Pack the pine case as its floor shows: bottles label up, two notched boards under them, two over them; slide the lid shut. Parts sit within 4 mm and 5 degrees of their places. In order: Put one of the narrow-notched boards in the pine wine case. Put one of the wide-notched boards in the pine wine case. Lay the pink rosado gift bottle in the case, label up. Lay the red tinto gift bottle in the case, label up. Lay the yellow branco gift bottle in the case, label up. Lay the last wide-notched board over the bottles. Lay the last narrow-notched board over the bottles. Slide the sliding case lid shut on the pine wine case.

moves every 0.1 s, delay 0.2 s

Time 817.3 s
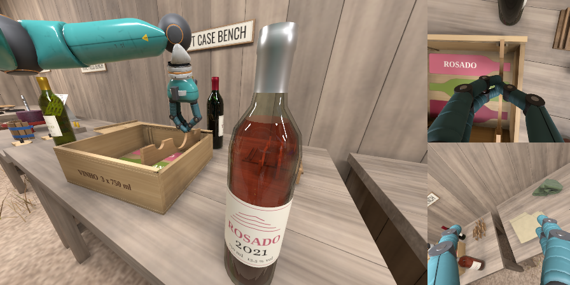C520 R581436208544542580568543440126t500425646i512574647m488574647e590468126 L474528362501596527594509466000t500503642i512496644m488496644e402483328 E544521

Lt500516503i500486502m500486502
L500499500t500517503i500485502m500485502
L500498500m500489502
Li500495501
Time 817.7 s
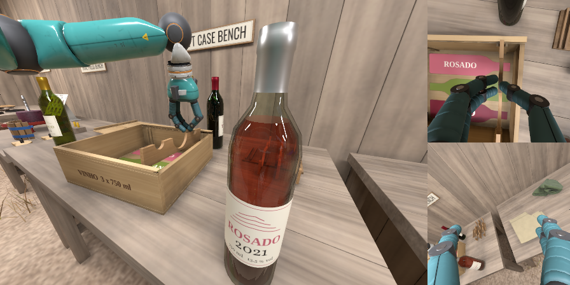C520 R581436208544542580568543440126t500425646i512574647m488574647e590468126 L474528362501596527594508466008t500513644i512488646m488488645e402482328 E544521

L500499500
Lt500500501m500500499
Lt500499500m500501500
Li500501500
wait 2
L500502499
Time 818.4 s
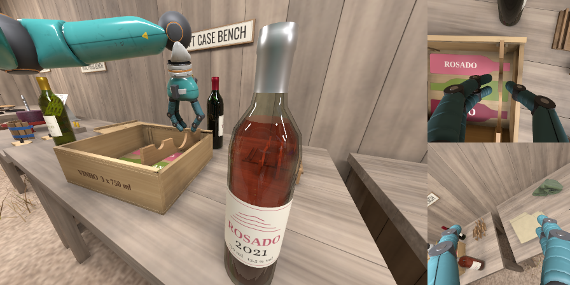C520 R581436208544542580568543440126t500425646i512574647m488574647e590468126 L474527362501596527594508466022t500520645i512481647m488481647e402482328 E544521

L500505499
L499510498
L499512498
L499510499
L500507499
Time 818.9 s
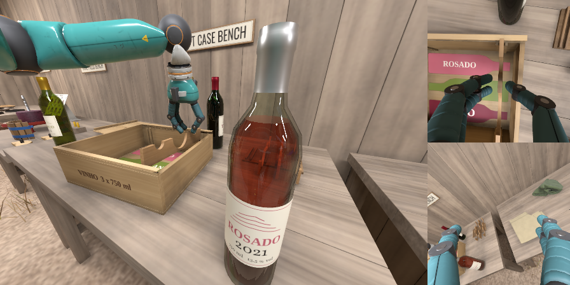C520 R581436208544542580568543440126t500425646i512574647m488574647e590468126 L474530362501596527594509466021t500520645i512481647m488481647e402483328 E544521

hold
L500501500
hold
hold
